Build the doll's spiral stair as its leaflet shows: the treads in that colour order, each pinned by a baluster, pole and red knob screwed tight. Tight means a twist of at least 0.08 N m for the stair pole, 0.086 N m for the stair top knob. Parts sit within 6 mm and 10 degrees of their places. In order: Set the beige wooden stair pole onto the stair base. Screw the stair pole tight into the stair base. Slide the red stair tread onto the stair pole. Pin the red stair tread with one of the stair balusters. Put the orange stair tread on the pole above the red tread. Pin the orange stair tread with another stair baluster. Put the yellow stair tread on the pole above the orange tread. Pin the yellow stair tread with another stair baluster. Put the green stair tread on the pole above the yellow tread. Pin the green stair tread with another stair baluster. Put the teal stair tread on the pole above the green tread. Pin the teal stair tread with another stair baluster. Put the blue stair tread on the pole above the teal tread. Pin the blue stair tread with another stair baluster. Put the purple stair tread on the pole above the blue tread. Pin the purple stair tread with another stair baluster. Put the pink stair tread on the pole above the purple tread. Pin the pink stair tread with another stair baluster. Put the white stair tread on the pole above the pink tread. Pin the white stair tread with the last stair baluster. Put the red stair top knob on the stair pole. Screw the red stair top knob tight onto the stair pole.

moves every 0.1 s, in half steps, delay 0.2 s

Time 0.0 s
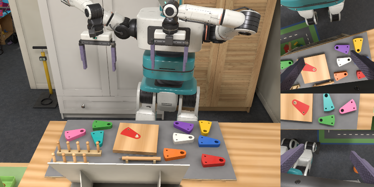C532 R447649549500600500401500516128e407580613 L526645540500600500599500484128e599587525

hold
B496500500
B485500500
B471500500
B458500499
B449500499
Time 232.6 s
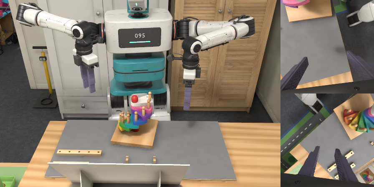C532 R439659519500600501564501423042e374587556 L546674517500600500517500599108e609603557

hold
hold
hold
hold
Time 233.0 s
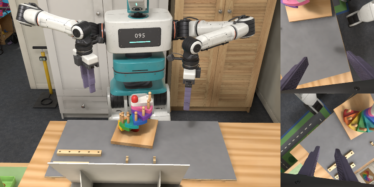C532 R439659519500600501564501423042e374587556 L546674517500600500517500599108e609603557

hold
hold
hold
hold
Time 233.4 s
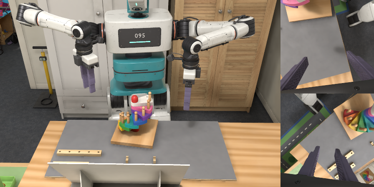C532 R439659519500600501564501423042e374587556 L546674517500600500517500599108e609603557

done
